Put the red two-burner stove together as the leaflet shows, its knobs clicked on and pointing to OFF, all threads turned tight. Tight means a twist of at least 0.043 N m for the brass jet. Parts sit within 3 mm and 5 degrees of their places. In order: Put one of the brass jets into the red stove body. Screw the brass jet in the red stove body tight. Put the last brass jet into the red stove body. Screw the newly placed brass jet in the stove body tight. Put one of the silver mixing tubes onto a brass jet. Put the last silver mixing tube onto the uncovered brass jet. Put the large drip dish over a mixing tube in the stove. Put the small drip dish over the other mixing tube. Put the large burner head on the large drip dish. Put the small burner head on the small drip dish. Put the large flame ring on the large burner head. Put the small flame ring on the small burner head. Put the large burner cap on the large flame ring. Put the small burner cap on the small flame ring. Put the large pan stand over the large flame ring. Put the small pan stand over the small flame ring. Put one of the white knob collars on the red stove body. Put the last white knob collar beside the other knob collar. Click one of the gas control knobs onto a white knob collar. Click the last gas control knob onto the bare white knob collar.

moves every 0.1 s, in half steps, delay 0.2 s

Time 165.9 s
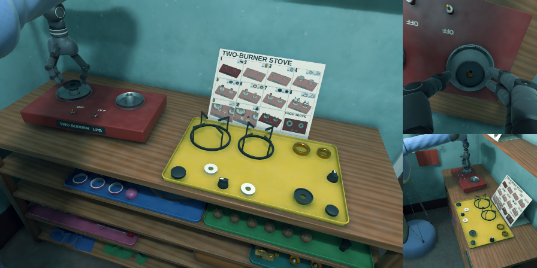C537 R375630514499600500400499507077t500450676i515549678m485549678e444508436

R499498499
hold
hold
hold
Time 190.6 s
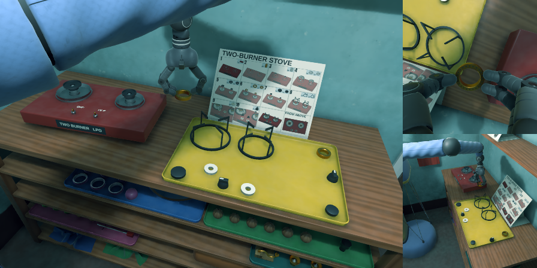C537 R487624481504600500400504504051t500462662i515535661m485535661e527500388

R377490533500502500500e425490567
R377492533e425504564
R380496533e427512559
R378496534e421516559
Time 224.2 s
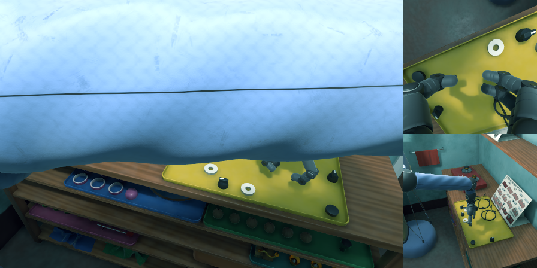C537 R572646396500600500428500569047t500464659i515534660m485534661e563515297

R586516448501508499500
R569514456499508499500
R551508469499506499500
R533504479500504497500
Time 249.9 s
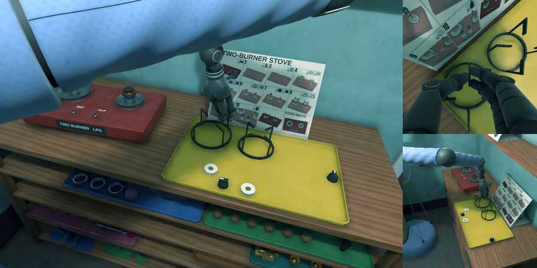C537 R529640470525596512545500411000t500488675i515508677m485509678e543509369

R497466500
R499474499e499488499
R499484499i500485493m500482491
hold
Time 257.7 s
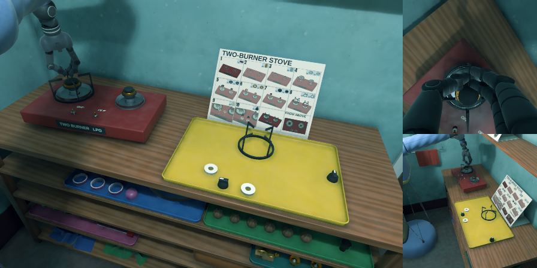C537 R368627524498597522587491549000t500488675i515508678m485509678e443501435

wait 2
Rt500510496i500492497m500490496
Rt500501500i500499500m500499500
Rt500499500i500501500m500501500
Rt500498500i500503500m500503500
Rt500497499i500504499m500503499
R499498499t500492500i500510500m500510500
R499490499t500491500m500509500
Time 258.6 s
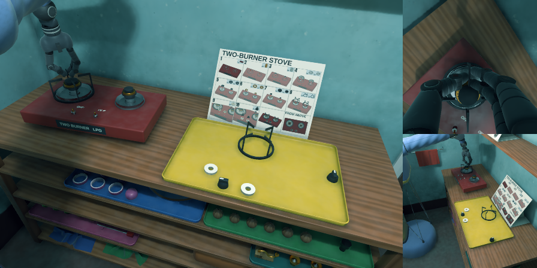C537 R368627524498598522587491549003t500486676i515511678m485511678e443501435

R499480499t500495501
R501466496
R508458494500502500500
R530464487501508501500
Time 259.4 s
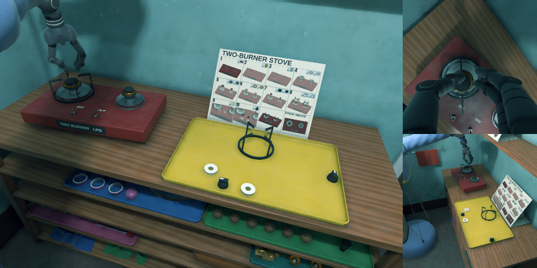C537 R377619521499597523590491543020t500478677i515520678m485521678e451495432

R623492456501528501500
R620496456500528500500
R616500458499528501500e589498459
R617506459499528501500
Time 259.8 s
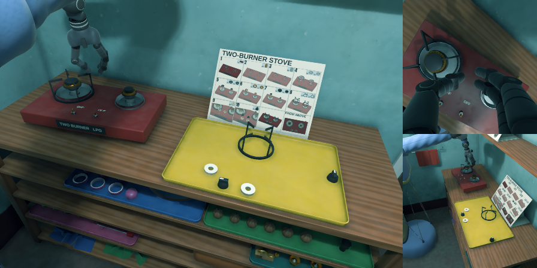C537 R404617512502597524597492523020t500478677i515520678m485521678e474492425

R619508457499528501500
R622510457500528500500
R620510459500528500500
R616512457500528500500
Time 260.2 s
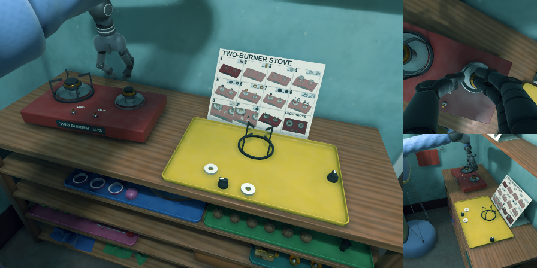C537 R431619503505597523600494502020t500478677i515520678m485521678e494492414

R616514457501528501500e573512443
R617514459501528501500
R617514459500528500500
R616516460500528500500
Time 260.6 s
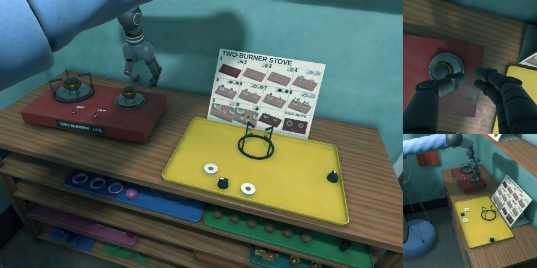C537 R457622494509597523598495481020t500478677i515520678m485521678e512494401

R616516460501528499500
R617514459503528500500e558514436
R617514459503526500500
R617512459501528499500
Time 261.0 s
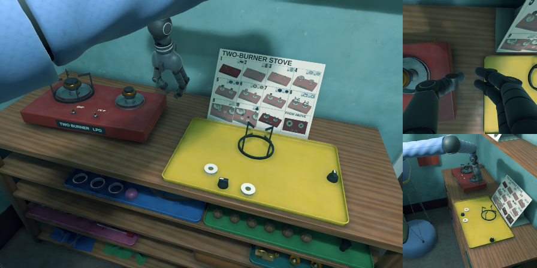C537 R484626485513597521592496461020t500478677i515520678m485521678e527497388

R617514456500528500500
R616512460503528500500e544518439
R619510460501528499500e538514442
R617508459501528499500e535514442
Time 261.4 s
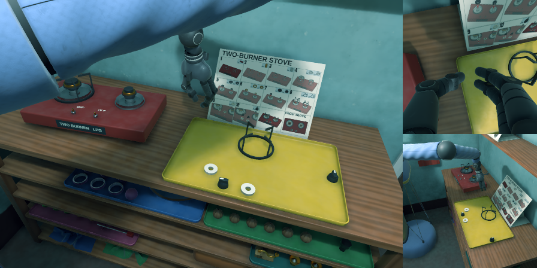C537 R510630476516597519582498443020t500478677i515520678m485521678e539500373

R619510457501528499500
R617508459501528499500
R616510460501528499500
R610510463503526497500e520516460
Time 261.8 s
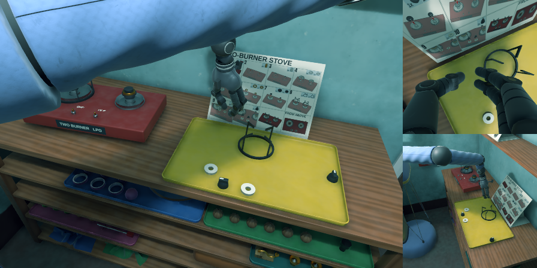C537 R537632467520597517568498427020t500478677i515520678m485521678e547503360

R602510466503524497500e520528460
R582506472501520499500e520546463
R564508476501514499500e514538475
R544504484501510499500e506516489
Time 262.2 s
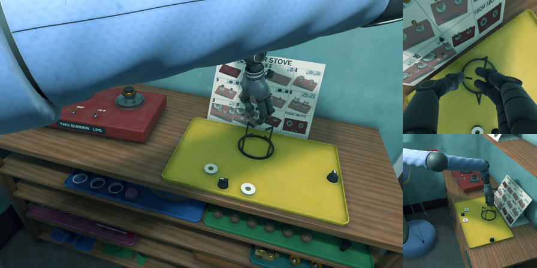C537 R561635459523596514553499415020t500478677i515520678m485521678e552507349

R524500490501508499500
R511498494
R507498496
R503498497
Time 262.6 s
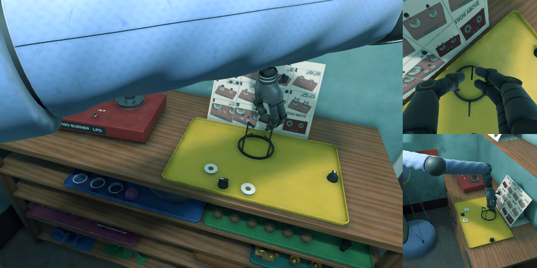C537 R570637456524596513546500411020t500478677i515520678m485521678e554511345

hold
hold
hold
hold
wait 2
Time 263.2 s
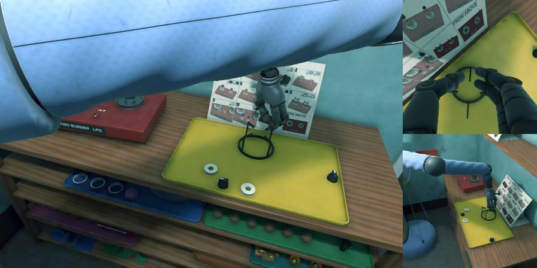C537 R571637456525596513546500411020t500478677i515520678m485521678e554511344

R496494499
hold
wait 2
R501512499500502500500
R504528499
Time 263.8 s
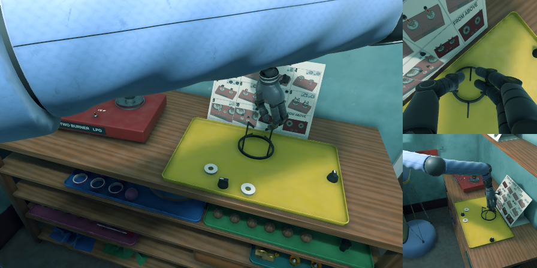C537 R571637456525596513546500411020t500478677i515520678m485521678e554511344

R504532499
R501524499
R497512497
hold
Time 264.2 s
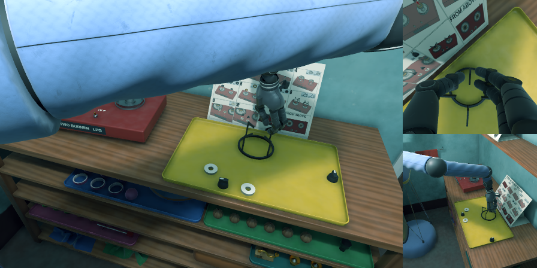C537 R572643456525596512546500411020t500478677i515520678m485521678e554514346

hold
hold
Rt500504500i500496500m500496500
Rt500505500i500495500m500495500
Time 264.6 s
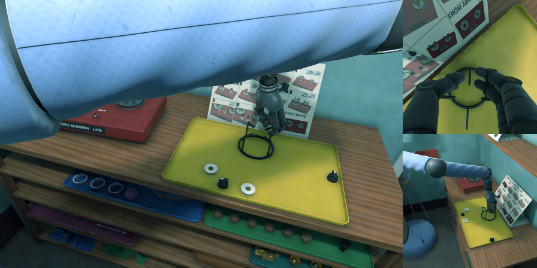C537 R572644456525596513546500411020t500478677i515520678m485521678e554515346

Rt500505500i500495500m500495500
Rt500505500i500495500m500495500
Rt500505500i500495500m500495500
Rt500505500i500495500m500495500
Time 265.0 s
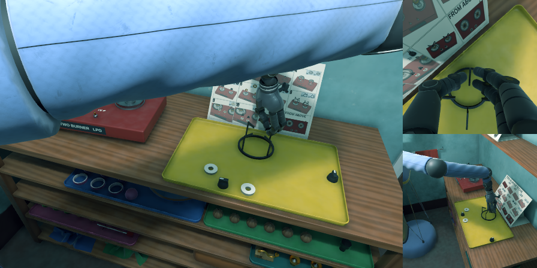C537 R572644456525596513546500411010t500483677i515516678m485516678e554515346

Rt500505500i500495500m500495500
Rt500500499i500495500m500495500
Rt500508496i500494497m500494497
Rt500516492i500488494m500488494
Rt500524488i500484492m500484492
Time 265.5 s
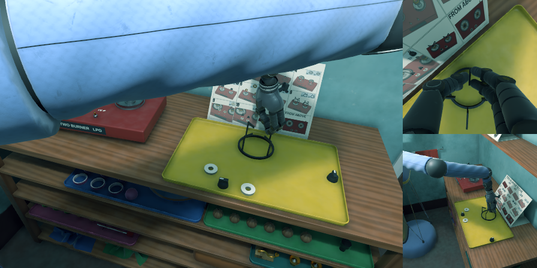C537 R572644456525596513546500411001t500487677i515511679m485511679e554515346

hold
Ri500484492
Rm500484492
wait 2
R499490499
R499486499
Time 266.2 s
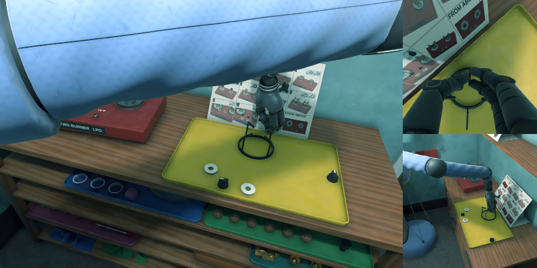C537 R572644456525596513546500411000t500489676i515509678m485509678e554515346

R497482500
R496478499
R496468499
R496460499
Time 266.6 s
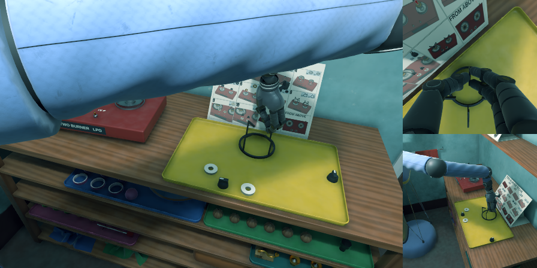C537 R572642456525596513546500411000t500489676i515509677m485510678e554514345

R497458500
R497458500
R497464500
R496474499
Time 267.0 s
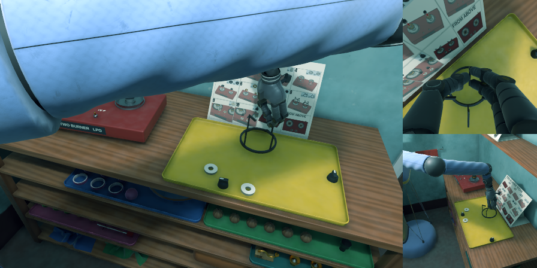C537 R572635456525596513546500411000t500489676i515509677m485510678e555512344

R497486497
hold
hold
hold
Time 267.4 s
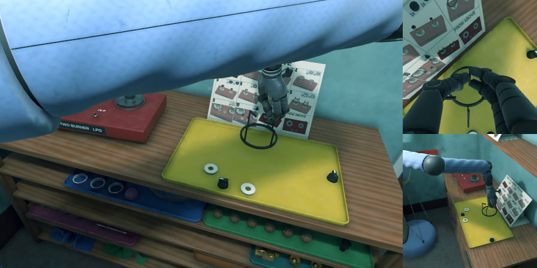C537 R571631456525596513546500411000t500489676i515509677m485510678e555509343

R494482500
R487472501e496488510
R472472509499500501500
R453482516
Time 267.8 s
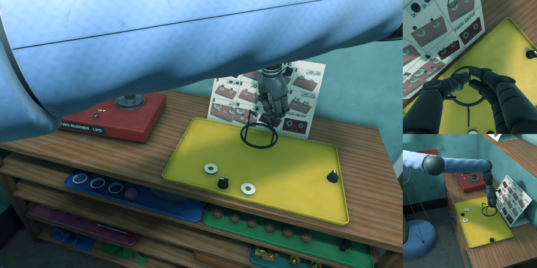C537 R571629456525596513546500411000t500489676i515509677m485510678e555509343

R432490526
R417492530497498500500
R407492534
R398490537499498501500e473498561
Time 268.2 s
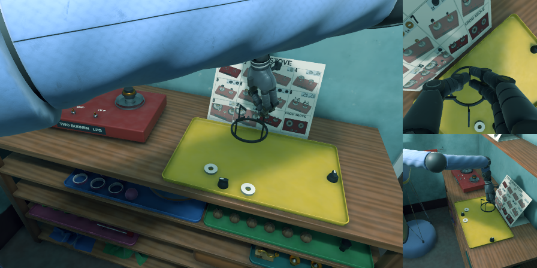C537 R560627461525596512546500411000t500489676i515509677m485510678e553507347

R395486537e470492561
R398484537499498501500e468496564
R398482537t500521489i500485493m500482491e466496562
R400480535497498503500e463494562
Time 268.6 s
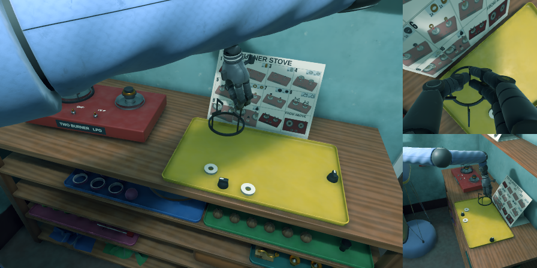C537 R539625469524596512547499412000t500489676i515509677m485510678e547505359

R398474537e460490562
R400470538499498501500
R401468537499498501500e451472564
R401466534499498501500e441458568
